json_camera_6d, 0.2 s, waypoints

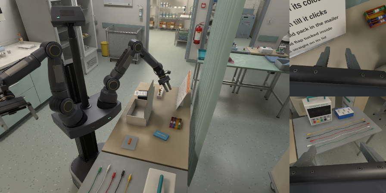R -558 118 787, 64 76 -16, -57 32 -75, 110. L 217 -62 1565, 45 88 13, -67 43 -61, 38. Base. Camera 1771, 3 -84 -55
{"right": {"position": [-0.558, 0.118, 0.787], "rotation": [0.519, -0.568, -0.639, -0.572, 0.325, -0.753], "gripper": 0.110}, "left": {"position": [0.217, -0.062, 1.565], "rotation": [0.595, -0.188, -0.782, -0.667, 0.427, -0.610], "gripper": 0.038}, "base": [0.000, 0.000, 0.000]}

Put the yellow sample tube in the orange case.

{"right": {"position": [-0.558, 0.118, 0.787], "rotation": [0.518, -0.568, -0.639, -0.572, 0.325, -0.753], "gripper": 0.110}, "left": {"position": [0.182, -0.092, 1.608], "rotation": [0.651, -0.340, -0.679, -0.522, 0.450, -0.725], "gripper": 0.038}, "base": [0.000, 0.000, 0.000]}
